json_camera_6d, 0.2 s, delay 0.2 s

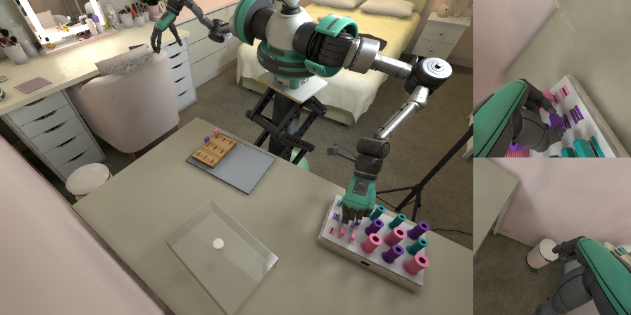R -309 -507 1053, 2 69 73, -78 47 -42, 96, tips 15 -12 123, 21 106 124, 4 106 125, -13 107 122, -28 104 102. L 344 180 710, 16 76 63, 53 -61 60, 10, tips 14 -29 124, 15 -64 125, 6 -45 63, -10 -43 56, -22 -42 50. Base. Camera 719, -2 -69 -73
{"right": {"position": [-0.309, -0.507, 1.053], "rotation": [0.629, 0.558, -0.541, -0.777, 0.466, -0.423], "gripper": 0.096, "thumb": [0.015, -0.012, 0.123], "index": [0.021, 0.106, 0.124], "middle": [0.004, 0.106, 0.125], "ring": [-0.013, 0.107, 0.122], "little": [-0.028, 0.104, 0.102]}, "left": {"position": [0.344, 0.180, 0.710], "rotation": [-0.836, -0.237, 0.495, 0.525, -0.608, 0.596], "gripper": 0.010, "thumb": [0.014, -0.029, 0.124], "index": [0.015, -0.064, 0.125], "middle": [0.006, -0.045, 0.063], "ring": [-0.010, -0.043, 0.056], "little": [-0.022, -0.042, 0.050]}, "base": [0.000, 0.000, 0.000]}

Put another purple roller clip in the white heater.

{"right": {"position": [-0.309, -0.507, 1.053], "rotation": [0.630, 0.558, -0.541, -0.777, 0.466, -0.423], "gripper": 0.096, "thumb": [0.015, -0.012, 0.123], "index": [0.021, 0.106, 0.124], "middle": [0.004, 0.106, 0.125], "ring": [-0.013, 0.107, 0.122], "little": [-0.028, 0.104, 0.102]}, "left": {"position": [0.344, 0.175, 0.705], "rotation": [-0.836, -0.237, 0.495, 0.525, -0.608, 0.596], "gripper": 0.013, "thumb": [0.014, -0.027, 0.124], "index": [0.015, -0.066, 0.125], "middle": [0.006, -0.045, 0.063], "ring": [-0.010, -0.043, 0.055], "little": [-0.021, -0.042, 0.050]}, "base": [0.000, 0.000, 0.000]}
